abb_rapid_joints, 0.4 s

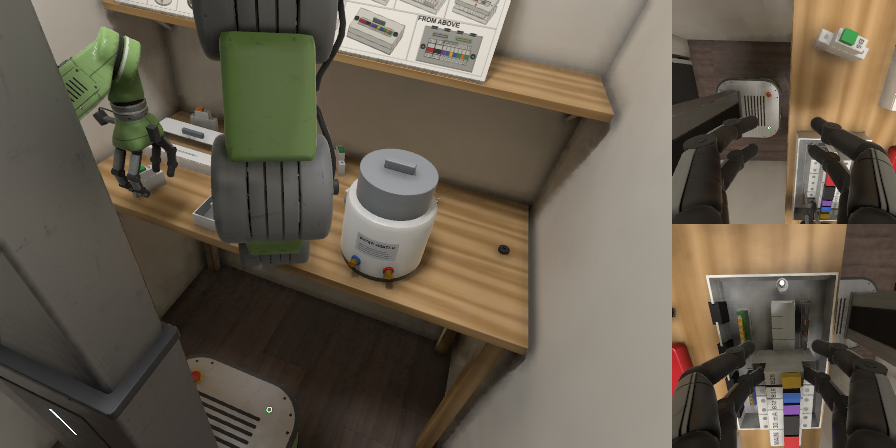R joints -29 -32 53 83 133 131 -19, 349 -47 858, 0 1 -100, -100 0 0, 61, tips 19 -39 147, 18 39 146, -18 28 149, -18 -28 149. L joints -5 -66 61 112 129 136 -46, 249 184 919, 0 0 -100, 100 0 0, 58, tips 18 37 146, 18 -36 147, -18 -38 147, -18 38 147. Torso joints 771. Base. Camera -254 -379 1442, 70 20 -68, 35 -93 8
T_ROB_R: MoveAbsJ [-29.0,-32.3,53.1,83.1,132.7,131.0,-18.9], vmax, fine, tool0;
T_ROB_R: g_MoveTo 61.4;
T_ROB_R: Set_thumb [18.5,-38.7,146.6];
T_ROB_R: Set_index [18.4,38.7,146.3];
T_ROB_R: Set_middle [-18.4,27.8,149.4];
T_ROB_R: Set_ring [-18.4,-28.3,148.9];
T_ROB_L: MoveAbsJ [-4.7,-66.0,60.7,111.8,129.1,135.7,-46.2], vmax, fine, tool0;
T_ROB_L: g_MoveTo 57.6;
T_ROB_L: Set_thumb [18.3,37.1,146.4];
T_ROB_L: Set_index [18.4,-36.5,146.7];
T_ROB_L: Set_middle [-18.4,-38.0,146.9];
T_ROB_L: Set_ring [-18.4,37.8,146.9];
Set_torso [771.1];
Set_base [0.0,0.0,0.0];

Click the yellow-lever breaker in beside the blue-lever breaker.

T_ROB_R: MoveAbsJ [-29.0,-33.6,55.9,83.5,130.5,134.3,-21.1], vmax, fine, tool0;
T_ROB_R: g_MoveTo 61.7;
T_ROB_R: Set_thumb [18.5,-38.8,146.6];
T_ROB_R: Set_index [18.4,39.0,146.3];
T_ROB_R: Set_middle [-18.4,13.1,146.2];
T_ROB_R: Set_ring [-18.4,-14.4,145.9];
T_ROB_L: MoveAbsJ [-4.7,-65.9,60.6,111.8,129.2,135.6,-46.2], vmax, fine, tool0;
T_ROB_L: g_MoveTo 57.7;
T_ROB_L: Set_thumb [18.3,37.2,146.4];
T_ROB_L: Set_middle [-18.4,-37.7,146.9];
T_ROB_L: Set_ring [-18.4,38.0,146.9];
Set_base [0.0,0.1,0.0];
